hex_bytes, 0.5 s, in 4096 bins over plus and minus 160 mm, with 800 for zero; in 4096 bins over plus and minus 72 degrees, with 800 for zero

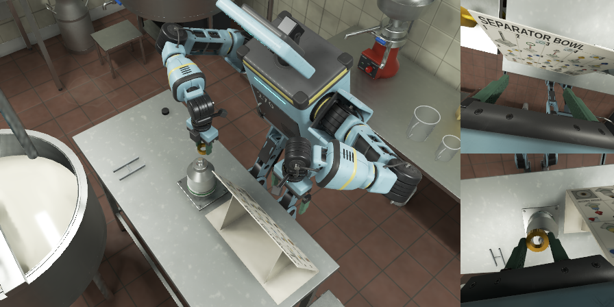R -84 1184 933, 1 100 1, 72 0 -70, 42. L 185 1078 664, 0 100 0, -61 0 79, 110. Base. Camera 1411, 1 79 61, 100 -1 0

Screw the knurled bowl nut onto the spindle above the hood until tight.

6B185D86E8027F977EB97800800800800800800000800800800
